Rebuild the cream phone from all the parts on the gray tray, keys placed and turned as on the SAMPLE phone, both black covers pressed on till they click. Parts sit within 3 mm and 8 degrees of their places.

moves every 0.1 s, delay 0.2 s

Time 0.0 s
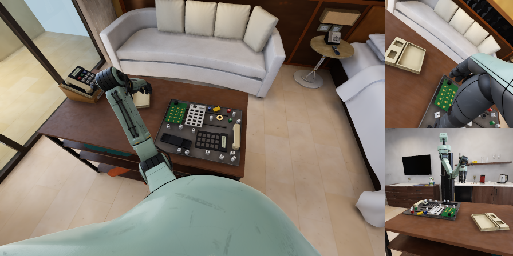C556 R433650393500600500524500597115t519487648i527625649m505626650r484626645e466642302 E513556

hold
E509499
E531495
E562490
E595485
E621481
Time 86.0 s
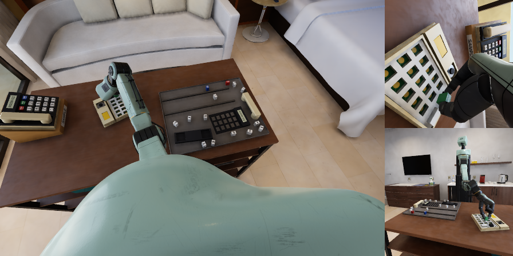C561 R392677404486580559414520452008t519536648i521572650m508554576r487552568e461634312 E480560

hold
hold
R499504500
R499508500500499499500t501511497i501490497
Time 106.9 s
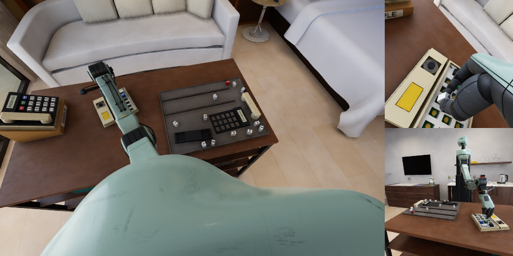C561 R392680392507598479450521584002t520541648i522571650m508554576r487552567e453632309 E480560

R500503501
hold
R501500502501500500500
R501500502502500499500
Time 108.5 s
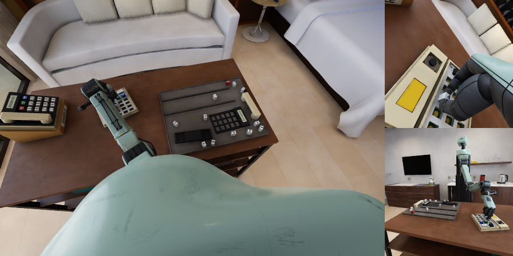C561 R392683391516599503451505587003t520540648i521570650m508554576r487552567e453641298 E480560

Rt500500499i500502501
R500502500
R500501500t501498500i500505500
R500498500t500494500i499512500m500500502r500498503
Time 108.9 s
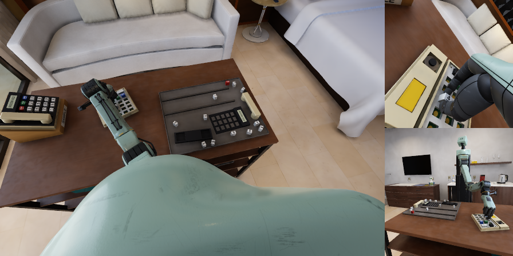C561 R391683391516599503451505587005t519538648i522570650m508554576r487552567e452641299 E480560

R500494500t500489500i498516499m500497505r500497507
R500488500t499493501i498510500m500499508r500497508
R500482500t500497501i499503500m500500507r500498508
R502480501498501503500i500498501m499501507
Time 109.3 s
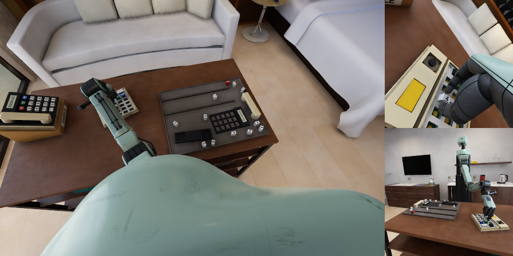C561 R392682391516599502451506587016t520532648i521581650m508553578r487550570e452640298 E480560

R507480502496501506500t500501500i500498500m499500505r500500503
R520485507494503511500m500500503r500500502
R535490512493507514500m500500502
R550496513495510511500
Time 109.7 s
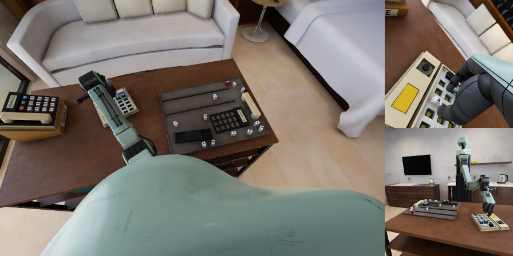C561 R393674391511599500452506587020t519529649i520584650m508552587r487548578e453639300 E480560

R559498512498512506500
R562500507500514503500
R563501504500515501500
R563501499500516501500
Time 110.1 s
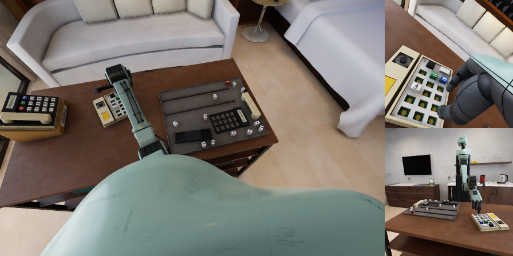C561 R412671396495600493464504593019t519529649i520583650m508552589r487548580e466644301 E480560

R563500495501517501500
R563501489501518501500
R562501485501519501500
R560501480500520501500
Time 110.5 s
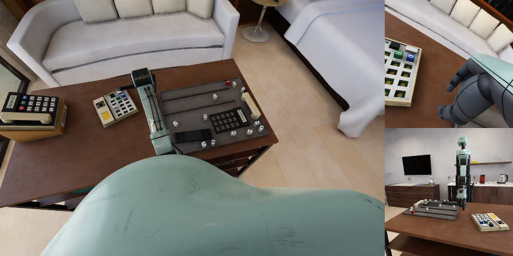C561 R440671395490599497487502599019t519529649i520583650m508552589r487548580e478652294 E480560

R559501475500521501500
R557501471501522500500
R554500467501523500500
R550500462501524500500
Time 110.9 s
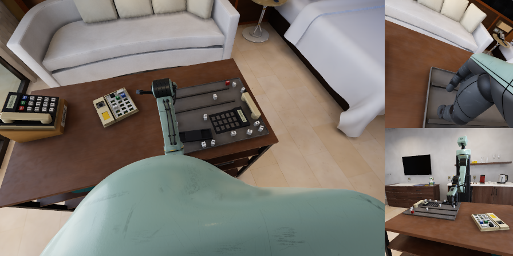C561 R467671386486599502518500598019t519529649i520583650m508552589r487548580e487658282 E480560

R547501458501525500500
R544501454501526500500
R541501451501526499500
R536501448501527499500
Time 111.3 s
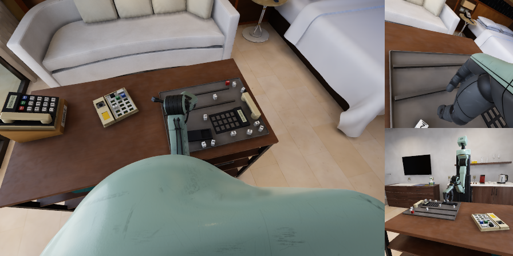C561 R490671370486599510552499585019t519529649i520583650m508552589r487548580e491663265 E480560

R531501447501527499500
R525502451498525497500
R518503457495523496500
R511507470491517495500
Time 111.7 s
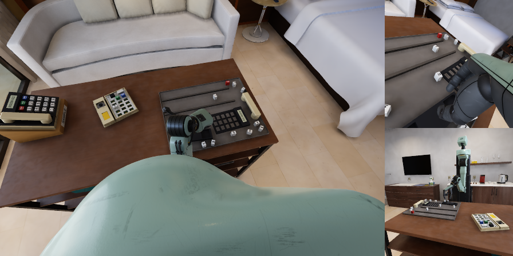C561 R506671347491598518582497558019t519529649i520583650m508552589r487548580e493665245 E480560

R506512483488510494500
R502514493490505495500
R500513498493502497500
R500508499
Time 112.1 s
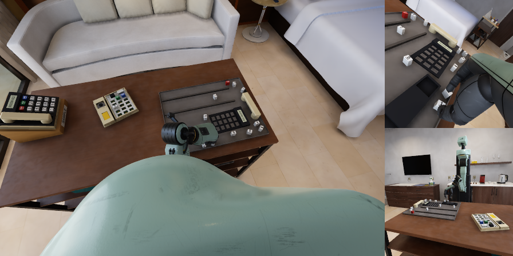C561 R512674333501600508594496535019t519529649i520583650m508552589r487548580e493665242 E480560

hold
hold
hold
R501510501t500504500i500497500
